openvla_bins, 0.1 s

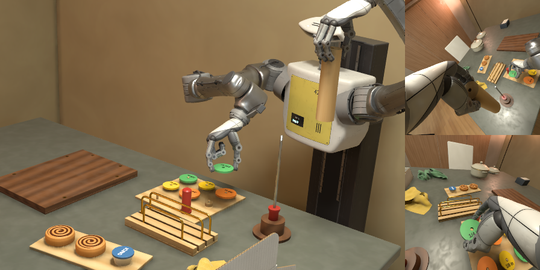R 62 93 1742, 6 100 -7, -97 4 -25, 36, tips 13 14 134, 16 85 135, 7 48 67, -11 47 60. L 332 -205 1505, -5 94 34, 93 -8 37, 38, tips 14 -24 133, 24 -78 135, 6 -78 135, -11 -72 131. Base. Camera 822, 5 -94 -34

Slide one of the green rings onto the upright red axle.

135 114 117 129 119 125 52 128 128 128 128 128 128 128 128 128 128 128 128 128 128 128 128 128 128 55 128 128 128 128 128 128 128 128 128 128 128 128 128 128 128
